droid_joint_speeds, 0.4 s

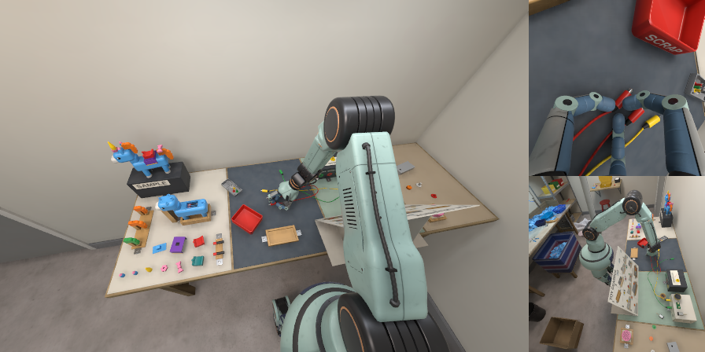R joints 7 49 107 57 38 -90, 453 66 5, 0 51 -86, 86 43 26, 16, tips 0 -12 133, 15 9 131, -15 12 132. Torso joints 305. Base. Camera 43 196 749, 61 -11 -78, -18 -98 0

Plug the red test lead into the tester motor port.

[0.00, -0.07, 0.04, -0.03, 0.02, 0.03, 0.95, 0.000, 0.001, -0.004, -0.011, -0.008, -0.008, 0.014, -0.008, -0.008, 0.000, 0.000, 0.000, 0.000]
